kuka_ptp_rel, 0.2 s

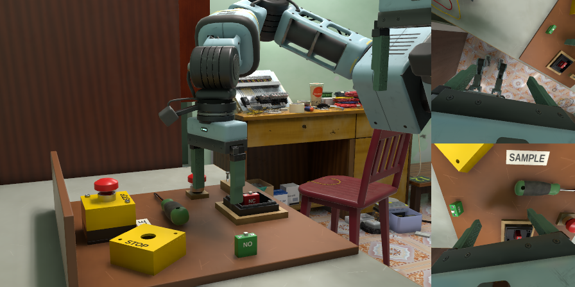R joints -2 125 27 113 112 -68 38, 467 -366 86, 0 0 -100, -2 -100 0, 100. L joints 149 1 -75 94 117 -102 99, 359 -69 275, 0 0 -100, 0 -100 0, 110. Torso joints 301. Base. Camera 936 244 312, -60 -78 -19, -79 61 -1

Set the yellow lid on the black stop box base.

R: PTP_REL {A1 -6.90, A2 5.22, A3 4.73, A4 -8.76, A5 3.54, A6 0.47, A7 -9.28}
